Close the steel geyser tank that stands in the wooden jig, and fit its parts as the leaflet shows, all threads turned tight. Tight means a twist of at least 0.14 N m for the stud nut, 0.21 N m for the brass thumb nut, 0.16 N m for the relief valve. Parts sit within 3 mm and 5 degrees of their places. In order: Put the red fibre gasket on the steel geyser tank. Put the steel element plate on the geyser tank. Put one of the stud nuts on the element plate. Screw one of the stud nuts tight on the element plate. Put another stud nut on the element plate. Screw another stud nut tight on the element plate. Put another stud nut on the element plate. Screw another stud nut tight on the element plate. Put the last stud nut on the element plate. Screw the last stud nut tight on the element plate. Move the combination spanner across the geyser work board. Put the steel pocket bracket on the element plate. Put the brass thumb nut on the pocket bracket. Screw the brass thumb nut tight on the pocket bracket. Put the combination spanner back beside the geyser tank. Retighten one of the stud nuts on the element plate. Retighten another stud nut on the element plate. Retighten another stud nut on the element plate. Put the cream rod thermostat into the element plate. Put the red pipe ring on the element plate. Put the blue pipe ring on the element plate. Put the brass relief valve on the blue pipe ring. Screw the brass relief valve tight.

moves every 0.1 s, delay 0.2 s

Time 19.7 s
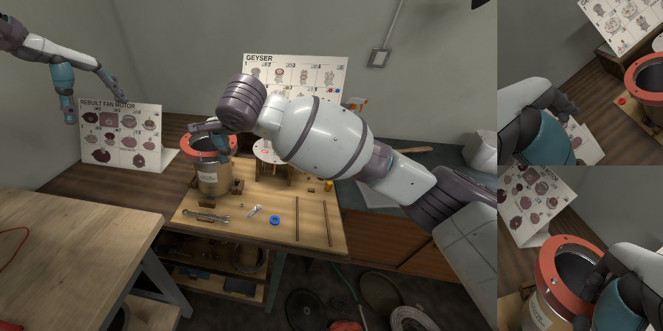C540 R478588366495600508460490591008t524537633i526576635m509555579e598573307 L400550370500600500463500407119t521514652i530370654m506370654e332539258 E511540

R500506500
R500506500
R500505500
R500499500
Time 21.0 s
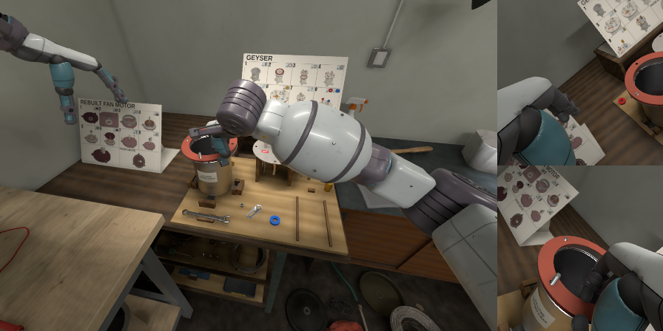C540 R478591367495600508459491591008t525537633i527575635m509555579e598573306 L400550370500600500463500407119t521514652i530370654m506370654e332539258 E511540

hold
hold
R500500500499500501500
R500500501498500502500
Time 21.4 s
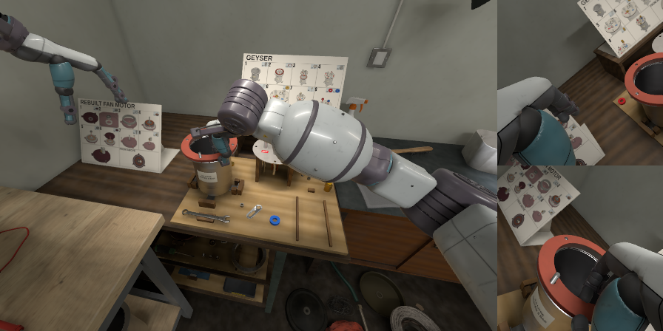C540 R478591367495600508458490590008t525537634i527575635m509555579e598573306 L400550370500600500463500407119t521514652i530370654m506370654e332539258 E511540

R500500501498500502500
R500500500498500502500
R500500500498500503500
R501500501498500503500
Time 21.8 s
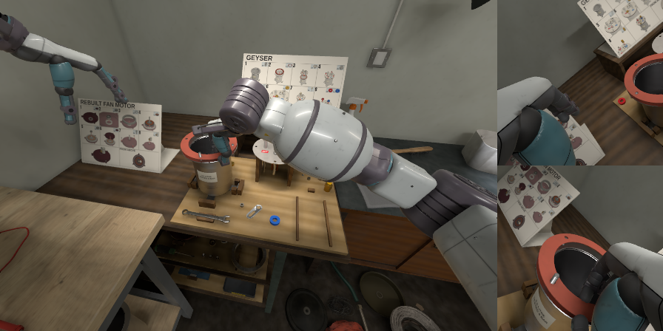C540 R478591367493600506458492591009t525536634i527575635m509555579e598574306 L400550370500600500463500407119t521514652i530370654m506370654e332539258 E511540

R501501501498500502500
R500501500498500502500
R499503500
R500504500
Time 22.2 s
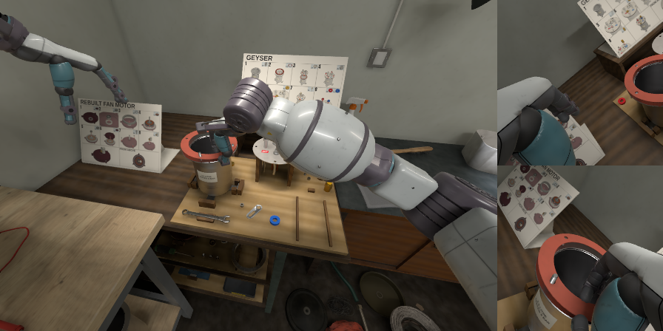C540 R478591367490599503459493591009t525536634i527575635m509555579e599575306 L400550370500600500463500407119t521514652i530370654m506370654e332539258 E511540

R500503500
hold
hold
R500500500500500499500
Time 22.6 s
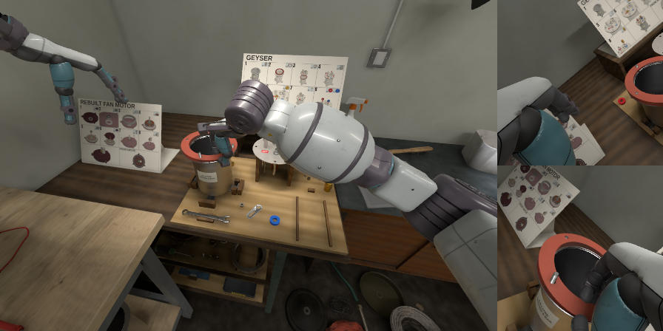C540 R478592367488599502459493591009t525536634i527575635m509555579e599576305 L400550370500600500463500407119t521514652i530370654m506370654e332539258 E511540

R500500500501500498500
R500500500501500497500
R500500500501500497500
R499500500501500497500
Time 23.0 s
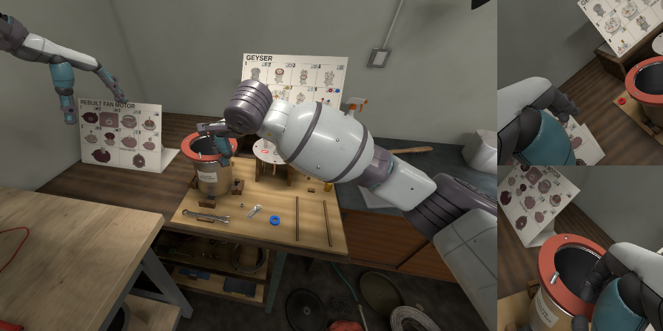C540 R478592367490599503459494591009t525536634i527575635m509555579e598575306 L400550370500600500463500407119t521514652i530370654m506370654e332539258 E511540

R500501500501500497500
R500502500
R500504500500500499500
R500505500500500499500
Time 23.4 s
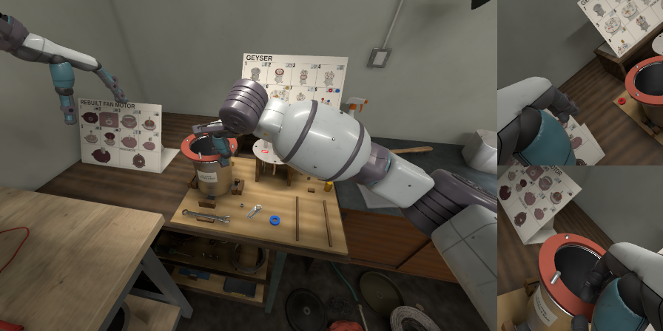C540 R478592367495600504458494591009t525536634i527575635m509555579e598573307 L400550370500600500463500407119t521514652i530370654m506370654e332539258 E511540

R500500500
R500499500500500500500
hold
hold
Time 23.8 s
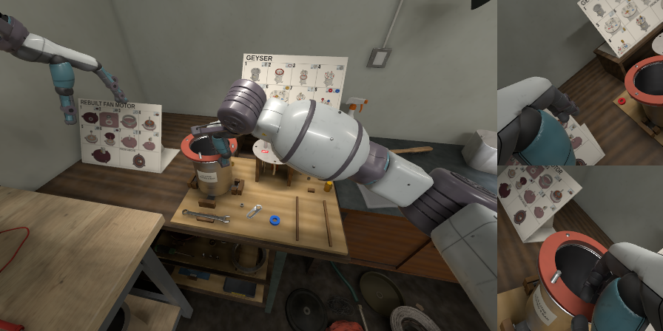C540 R478592367495600504458495591009t525536634i527575635m509555579e597573307 L400550370500600500463500407119t521514652i530370654m506370654e332539258 E511540

hold
hold
Rt500504499i500497499
Rt500501500i500499500
Rt500499500i500501500
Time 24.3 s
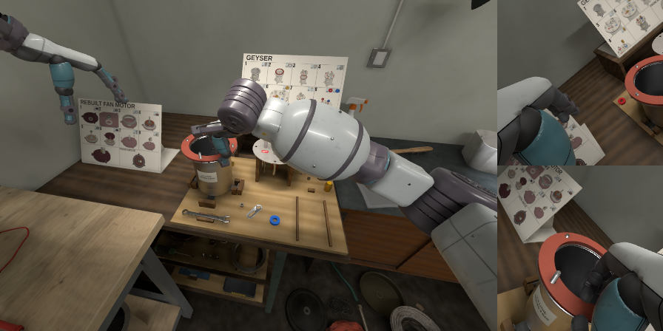C540 R478592367495600504459494591009t525536634i527575635m509555579e597573307 L400550370500600500463500407119t521514652i530370654m506370654e332539258 E511540

hold
Rt500499500i500501500
Rt500498500i500501500
Rt500494501i499505499m500500501
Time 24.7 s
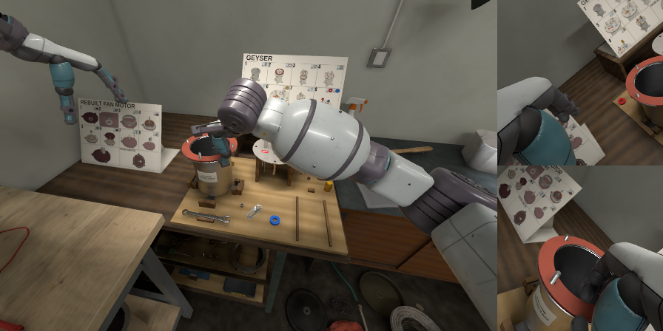C540 R478592367495600504458494591011t525535634i527577635m509555579e597573307 L400550370500600500463500407119t521514652i530370654m506370654e332539258 E511540

Rt500492501i498512500m500499506
Rt500495500i498510500m500500507
Rt500500499i499505501m500500507
Rm500500507
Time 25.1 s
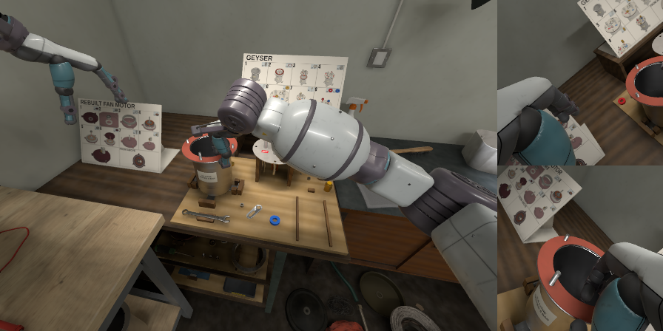C540 R478592367495600504458494591022t525528635i526585635m509555583e597573307 L400550370500600500463500407119t521514652i530370654m506370654e332539258 E511540

Rm500499506
hold
hold
Rm500500501
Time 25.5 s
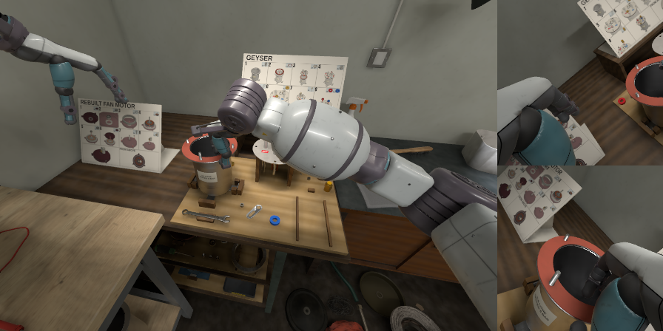C540 R478592367495600504459494591022t525529634i525588636m509554591e597573307 L400550370500600500463500407119t521514652i530370654m506370654e332539258 E511540

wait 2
Lm500501500
Li497500500m500518500
Li495500500m500549485
Li493500499m502565457
Lm503551444
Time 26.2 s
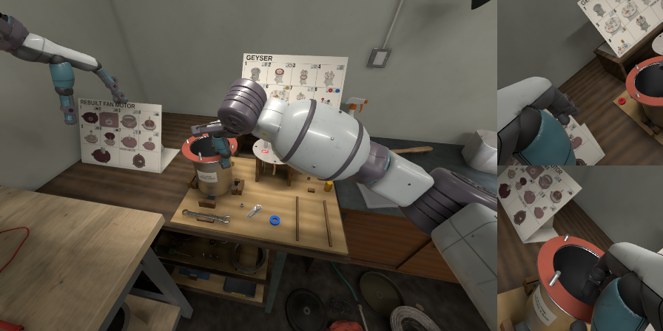C540 R478592367495600504458494591021t525529634i525588636m509554593e597573307 L400550370500600500463500407117t521514652i528371654m506383654e332539258 E511540

Lm503523458
Li499500500
Lm500501494
hold
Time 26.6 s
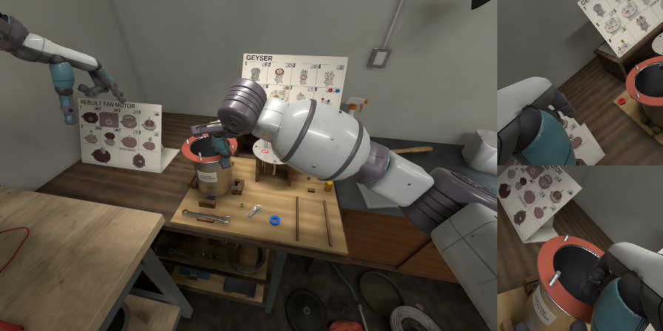C540 R478592367495600504458494591021t525529634i525588636m509554593e597573307 L400550370500600500463500407086t522514652i522370653m509445595e332539258 E511540

R500497500
R500488499
R500479499
R500476500
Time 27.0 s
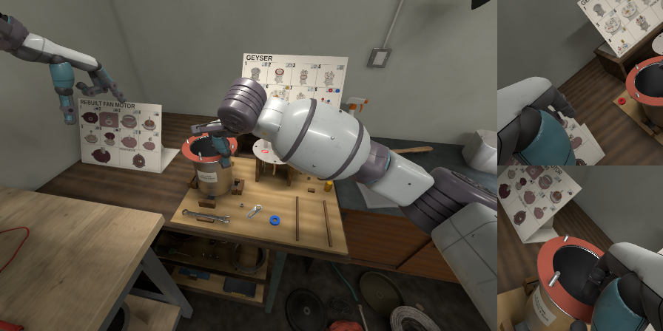C540 R478590367495600504459494591021t525529634i525588636m509554593e597572307 L400550370500600500463500407086t522514652i522371653m509446593e332539258 E511540

R500480500
R500489500
R500496500
hold
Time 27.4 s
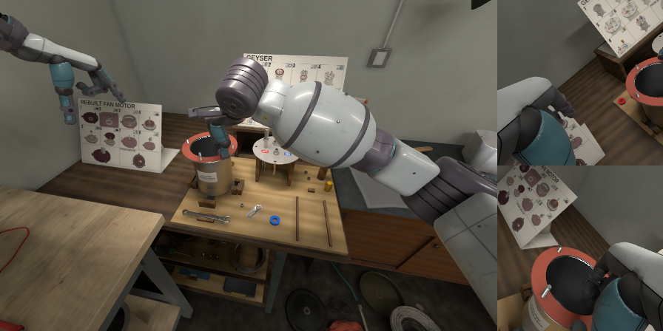C540 R478582367495600504459494591021t525529634i525588636m509554593e597567309 L400550370500600500463500407086t522514652i522371653m509446593e332539258 E511540

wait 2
Rt500499502i499502503
Rt500491511i497512513
Rt500477519i497528518
Rt498466516i498531513
Rt500469506i500523503
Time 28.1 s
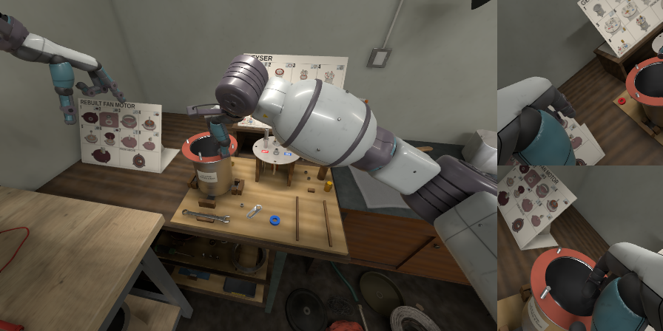C540 R478582367495600504459494591032t525523642i523597646m509554593e597567309 L400550370500600500463500407086t522514652i522371653m509446593e332539258 E511540

Rt498483499
Rt498492498i500505498
Ri500507498
hold
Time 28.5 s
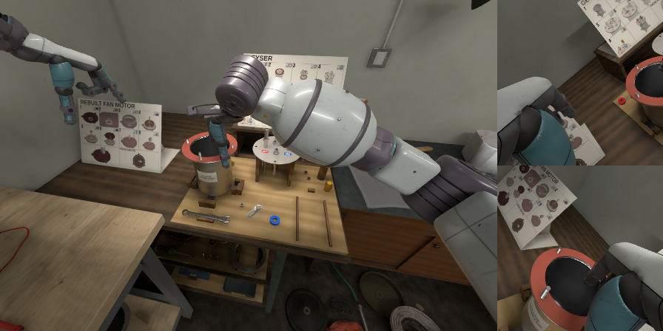C540 R478582367495600504459494591079t523489653i522622655m509554593e597567309 L400550370500600500463500407086t522514652i522371653m509446593e332539258 E511540

R500499500t500506501i500498500 L502500500t500498501i500508502
R501496501500502501500t500509501i500491501 L510501503499499497500t500495502i500511502
R503493503500505503500t500511501i500490501 L521502506499497494500t500492501i500513501
R504491504499508506500t500510500i500492500 L532503509498496491500t500490501i500511500
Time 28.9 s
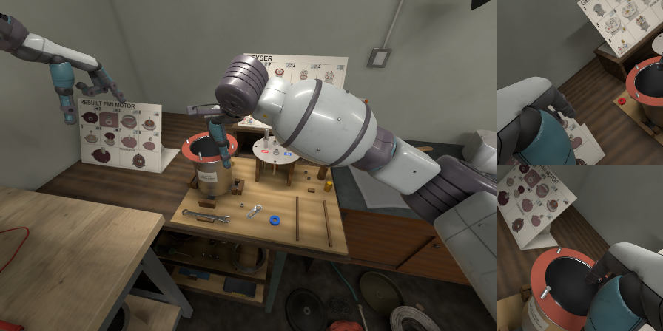C540 R478582367495600504459494591082t522488652i522627654m509554593e597567309 L400550370500600500463500407084t522514652i522373653m509446593e332539258 E511540

R505489505499509507500t500510500i500492500 L540504511498495490500t499490500i499510500
R505487505499510507500t500511500i500491500 L544505512497495488500t499490500i499510500
R505486505499511507500t500511500i500490500 L545505512497495488500t500490500i500510500
R505486505499511508500t500511500i500489500e500505499 L543505511496495488500t500490500i500510500
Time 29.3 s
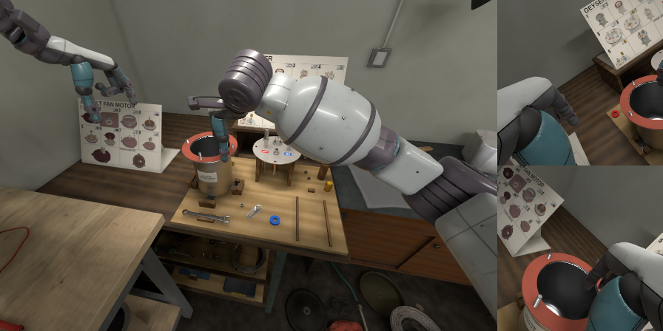C540 R480577369487599504470492595059t522504653i522612655m509554593e598567308 L416552374514599498469502405061t521500653i521391655m509446593e336542268 E511540

R505486506499511508500t500510500i500489500e499505499 L541505511496495487500t500489500i500510500e510507520
R505487506499511507500t500510500i500489500e500504499 L535506510496494488500t500490500i500511500
R505486505498510507500t499509500i500490500 L530505508497495489500t500490500i501511500
R505487504498510508500t500509500i501490500 L526507506498496491500t500490500i501505500
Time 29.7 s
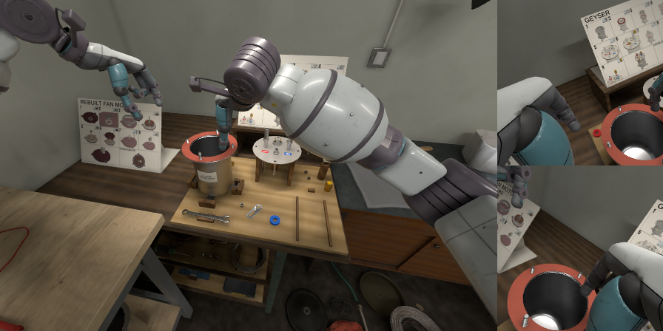C540 R481571371477597505487492599038t522517653i522598655m509554593e597569308 L434554378532595494477501403042t521487653i521404655m509446593e341546277 E511540

R505486505498510508500t500508500i500495500 L523508506498498494500t500490500i500504500
R505487505498510507500t500502500i500496500 L519511505499499497500t500500499i500501500
R504488505497509507500t500499500i499500500 L515513504t501496499i501509499m500500499
R504489504497508506500t500502499i500495499m500500499 L508510502t500499500i500501500m499500500
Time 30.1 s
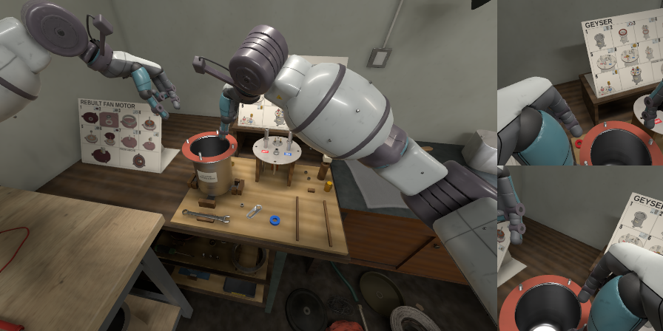C540 R483565373467594506502494600023t521528653i522588655m509554593e597569308 L446556381542590492482500402026t521475653i522412655m509446593e344549282 E511540

R503490503498507505500t500501500i500499500m499500500 Lt500496500m500500501
R502491503498506504500t500502500i500499500 Lt500496500m500500501
R502494502498505503500t500506499i500495499m500500498 Lt500494499i501506499m500500499
R501497501499503502500t500501500i500499500m500500501 Lt500500501i500499500m500500499
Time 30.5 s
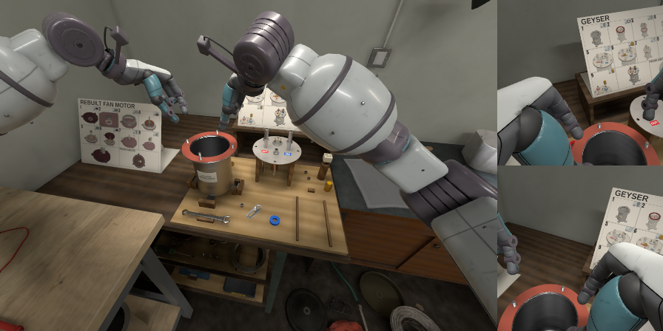C540 R484561375459591507514499599021t521528653i522585654m508554592e596569308 L449560382543590492482500402023t521473653i522414655m508446593e344550283 E511540

Ri500502500 Lt500499500i500501500
Lt500500501i500497500m500500501
Li500498500
R502500501 L502500500
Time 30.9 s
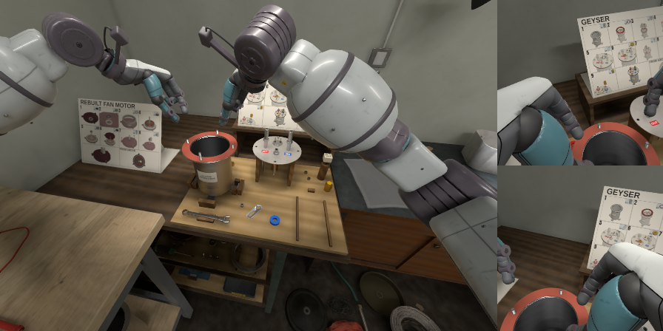C540 R485560375457590507518501598019t521530653i523585654m508554593e596569308 L449560382543590492482500402020t522470653i523416655m508446592e344550283 E511540

R511500504 L510500503i499499500
R522500508 L521500508
R534502512e520506489 L534502512
R543504515 L542504515
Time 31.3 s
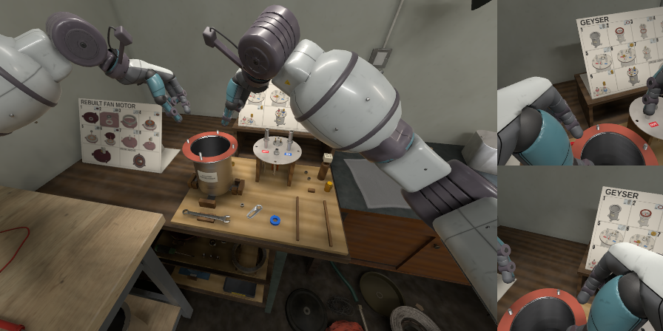C540 R489560377458590507518500598020t521530653i523586654m508554593e600569307 L453560384543590492482500402020t522470654i522414654m508446593e347551287 E511540

R546508517 L546507517e528509534
R547509517 L547509517e529507533
R547512516 L546512516
R547515516501500500500 L546514516
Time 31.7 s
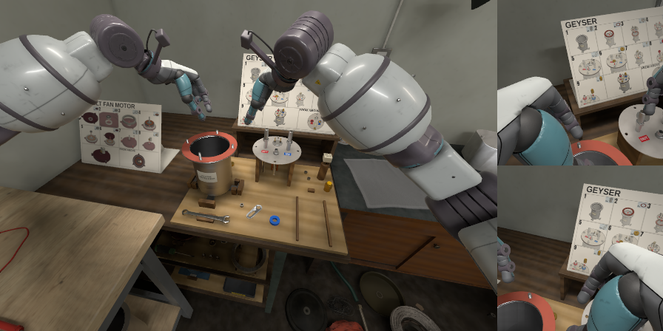C540 R507562384457590507518501598020t521530653i523586654m508554593e610572300 L471562390543590492482500402020t522470654i522414654m508446593e358555301 E511540

R546517517 L545515516
R545519516 L544518516
R543519515e519511481 L542520515e530510522
R539520513 L539520513e527509518
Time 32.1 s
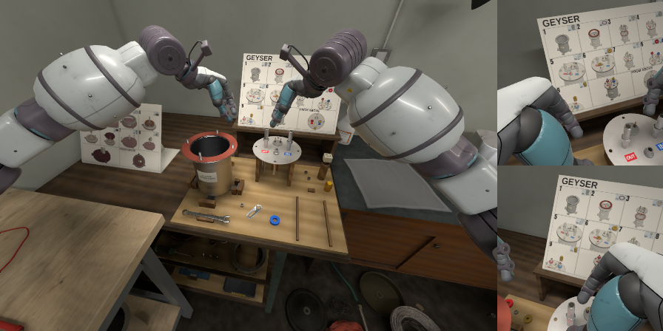C540 R527569391457590508518500598020t521530653i523586654m508554593e621575292 L490569397542590491482499402020t522470654i522414654m508446593e373559314 E511540

R533519511 L533519512e525509515
R529517510 L528516510501499499500e521508512
R523515508 L522515508
R518512506 L516511506
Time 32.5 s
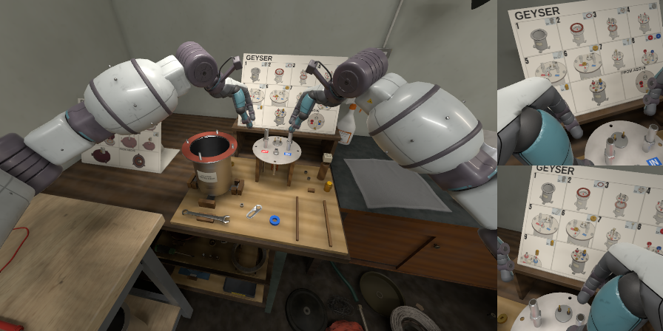C540 R542577396457590508517500598020t521530653i523586654m508554593e627578285 L505577402543590492482500402020t522470654i522414654m508446593e384563321 E511540

R509506503 L509506503
R503502501 L503502501
hold
hold
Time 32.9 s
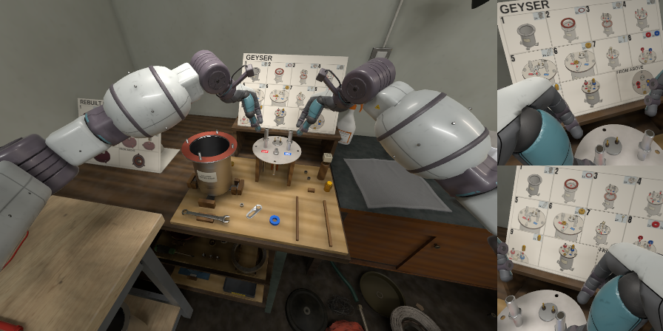C540 R547580397457590508518500598020t521530653i523586654m508554593e629579283 L509580404543590492482500402020t522470654i522414654m508446593e387564323 E511540

R496507499 L504507498500501500500
R493513498 L508514496
R491517499 L509518496
R492516500 L508517498
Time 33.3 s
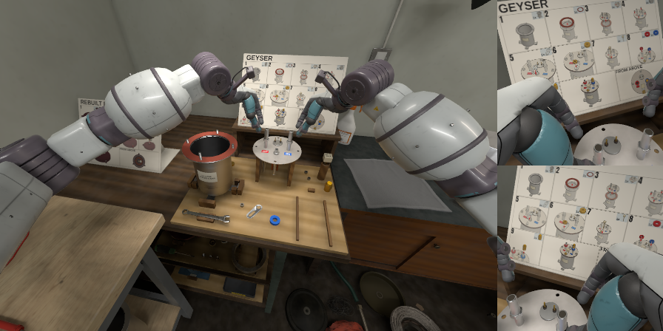C540 R546582397457590508518500598020t521530653i523586654m508554593e629580283 L510582404543590492482500402020t522470654i522414654m508446593e388565323 E511540

R491517501 L508517499
R492517501 L508518498
R493516502 L508517499
R494514501 L507514499
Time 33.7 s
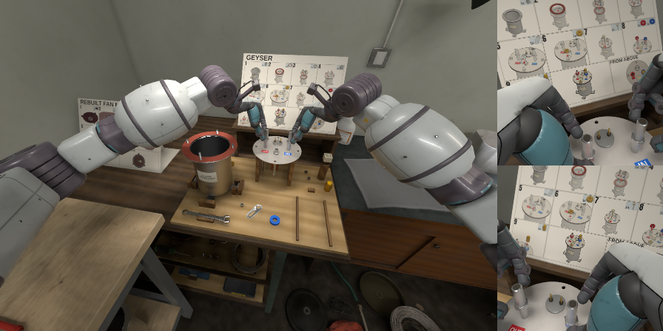C540 R542590397457590508518500598020t521530653i523586654m508554593e627584283 L514590402543590492482500402020t522470654i522414654m508446593e390569323 E511540

R496509501 L504508499
L501503499
L500500500
hold
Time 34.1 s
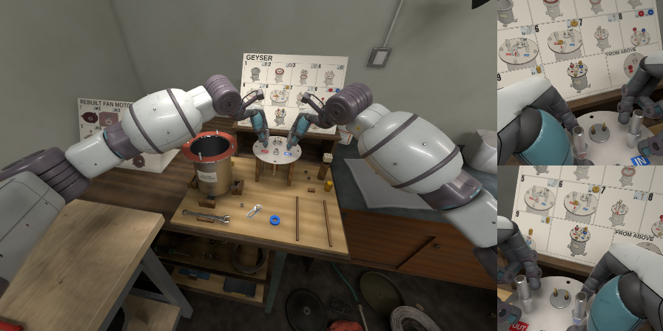C540 R540594398457590508518500598020t521530653i523586654m508554593e626586282 L516594402543590492482500402020t522470654i522414654m508446593e391572323 E511540

Rt500502500 Lt500497499i500501500
R500500500t500505500i500497500 Lt500493499i501504500
Lt500494500
Rt500504500i500497500 Li500504500
Rt500503500i500497500 Lt500497500i500504500
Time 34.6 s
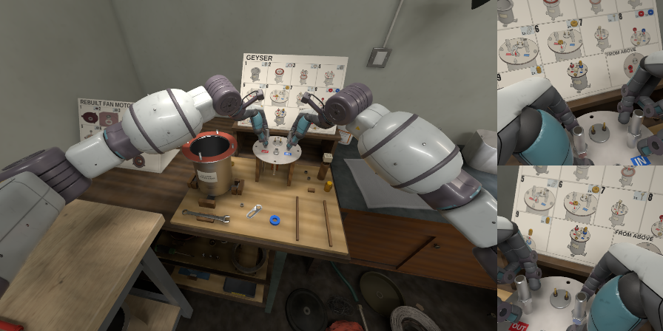C540 R540594398457590508518500598016t521533653i523585654m508554593e626586282 L516594402543590492482500402014t522465653i523416655m508446593e391572323 E511540

Rt500503500i500497500 Lt500496500i500504500
Rt500503500i500497500 Lt499496500i500504500
Rt499504500i500497500 Lt499496500i500504500
Rt499501500i500497500 Lt500501500i501504500
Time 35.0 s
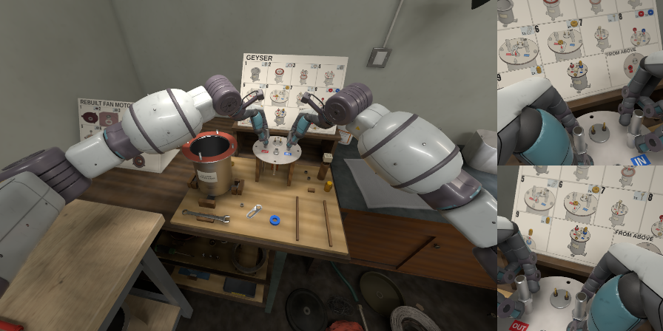C540 R540594398457590508518500598011t522537653i523582654m508554593e626586283 L516594402543590492482500402009t522462653i523420655m508446593e391572323 E511540

Rt500498500i500497500 Lt500496499i500503499m500500499
Rt500498500i500496500 Lt501489497i501509497m500500497
Lt501482494i502515495m500501496
Ri500496500 Lt502481494i503516495m500500496
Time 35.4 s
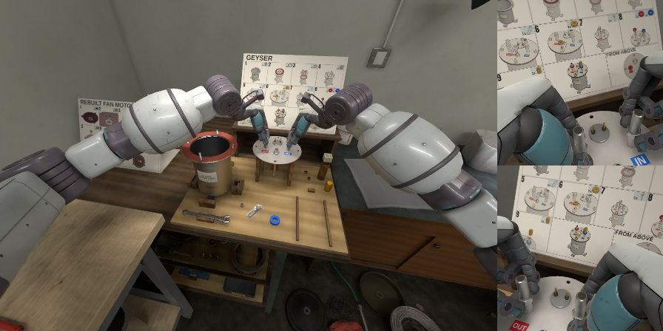C540 R540594398457590508518500598008t521537653i523578655m508554593e626586283 L516594402543590492482500402006t522460653i524423655m508446593e391572323 E511540

Rt500503499i500499499m500500499 Li503517494m500500496
Rt501509498i501493498m500500497 Lm500500496
Rt501516496i502487496m500499496 Lm500500496
Rt502518495i503484495m500500496 Lm500500496
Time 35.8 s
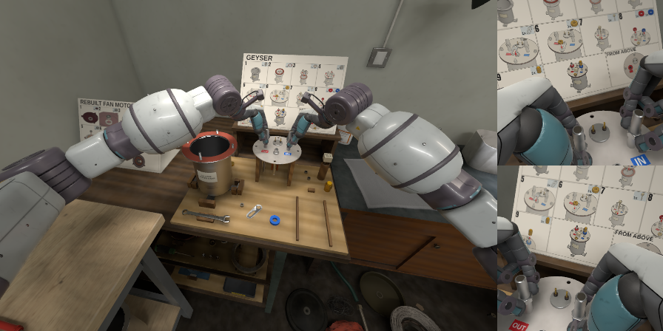C540 R540594398457590508518500598007t521537653i524575654m508554593e626586282 L516594402543590492482500402003t522458653i524424654m508446587e391572323 E511540

Rm500500496
Rt502518495i503483494m500500496 Lm500500496
Rm500500496
Rm500500496
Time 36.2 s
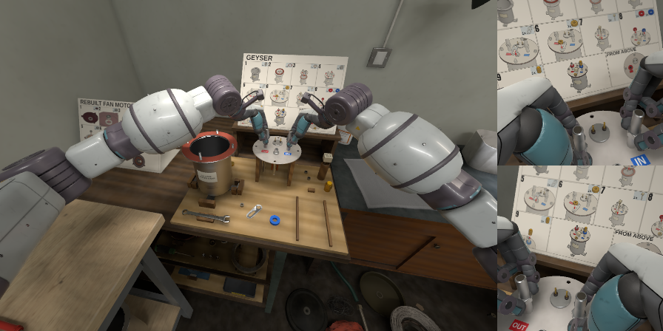C540 R540594398457590508518500598004t521540653i524574654m508554588e626586282 L516594402543590492482500402003t521458653i524424654m509446583e391572323 E511540

R500497500 L500497500m500499498
R500487500m500500496 L500487499e499490502
R500474499 L500474499
R500461499 L500461499
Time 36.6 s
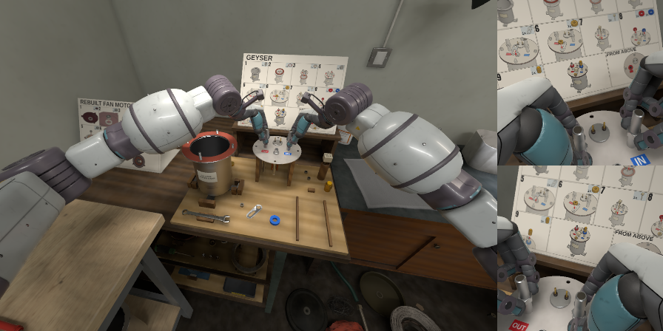C540 R540593398457590508518500598004t521540653i524574654m508554583e626585283 L516594402543590492482500402004t521458653i524424654m509445579e391570323 E511540

R499458498m500501498e497483511 L500457498
R500455499 L499455499
R500457499 L499456499
R500457499 L500458499e505479507
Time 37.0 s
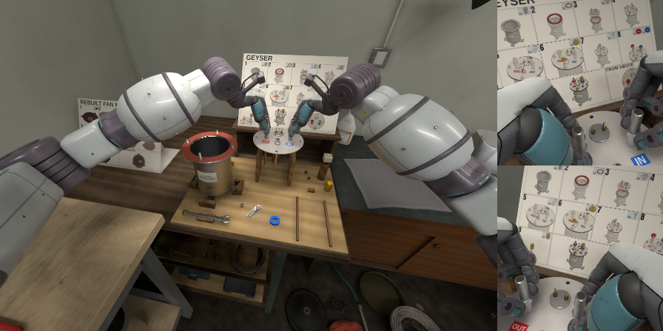C540 R540579398457590508518500598004t521540653i524574654m508555579e625578287 L516579402543590492482500402004t521458653i524424654m509445579e392563325 E511540

R499457499 L499457499e506477507
R497457498 L497457499e504478505
R494457497 L494457498e501479503
R486462495 L486462495
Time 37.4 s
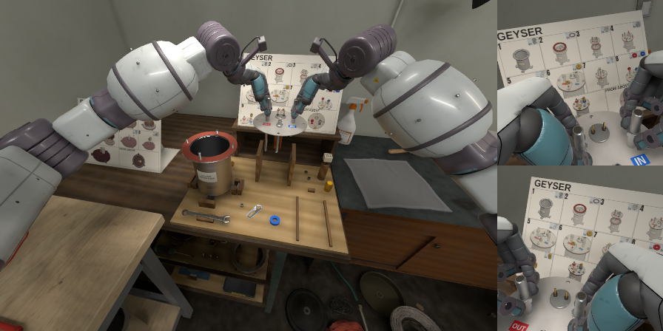C540 R540563398457590508518500598005t521540653i524574654m508555579e624571290 L516563402543590492482500402004t522459653i524424654m509445579e394557327 E511540

R478465494 L478465493
R472468493 L472468492
R469470492 L469471492
R468475491 L468474491
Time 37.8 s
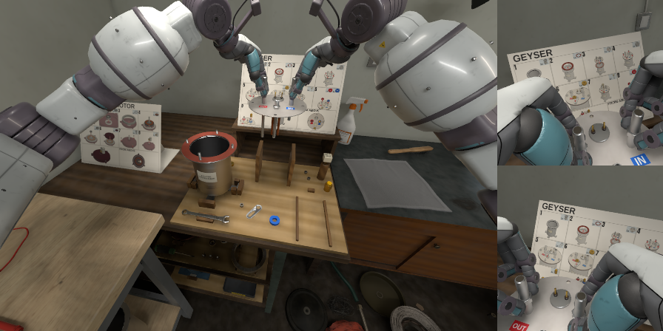C540 R535548396457590508518500598005t521540653i524574654m508555579e620562296 L511547401543590492482500402004t521458653i524424654m509445579e392549327 E511540

R466479490e478489516 L466478490
R464484489e478492515 L464484490
R461488489 L461488490e472495482
R460492489 L460493490e470496479
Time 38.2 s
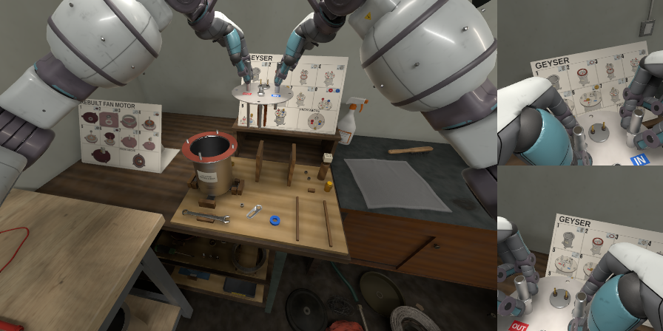C540 R519536392457590508518500598005t521540653i524574654m508555579e610554304 L496536397543590492482500402004t521459653i524424654m509445579e381545321 E511540

R459495489 L460495489
R460497489 L460497488
R460498489500499501500 L460498489
R461499489 L461499489
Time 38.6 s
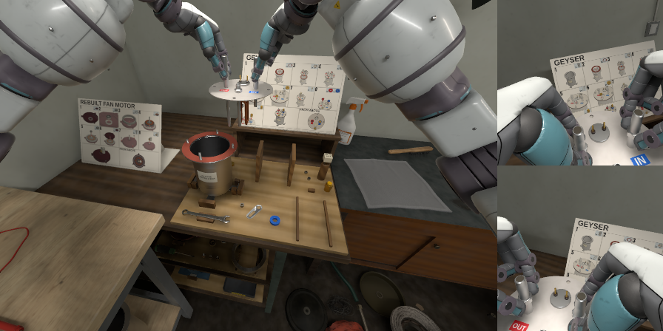C540 R503534388458590508518500598005t521540653i524574654m508555579e601551309 L479534392543590493482500402004t521458653i524424654m509445579e369545312 E511540

R462501489e476500510 L462502489
R465509490 L465510490
R470520491e489502504 L470519492
R481530495e503502499 L482530496
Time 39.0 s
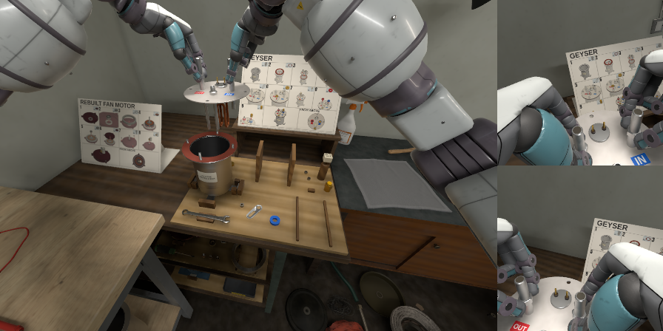C540 R486535384457590508517500598005t521540653i524574654m508555579e591551313 L463535388543590493482501402004t521458653i524424654m509445579e357546301 E511540

R493536498e509510496 L494536498e486508482
R501539499e509521494 L501540499
R502539499 L502540500
R501539499 L501539499
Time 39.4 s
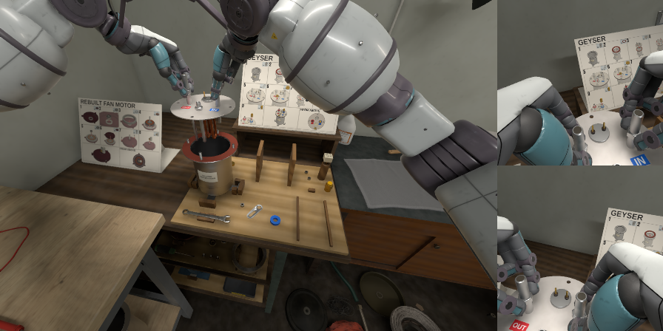C540 R479548382457590508518500598005t521540653i524574654m508555579e593555312 L456548386543590492482500402004t521458653i524424654m509445579e351550293 E511540

R499536499t503518494m500501500 L499536499
R499530499 L499530499
R500523500 L500523500
R501512500 L501512499t504482494i503516495
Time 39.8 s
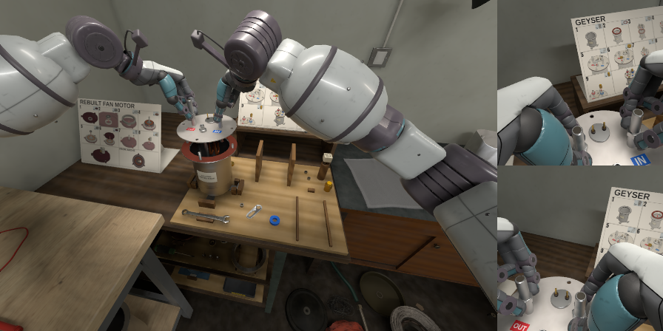C540 R479565381457590508517500598005t521540653i524574654m508556579e596565309 L456565386543590492482500402004t521458653i524424654m509445579e348554288 E511540

hold
hold
hold
hold
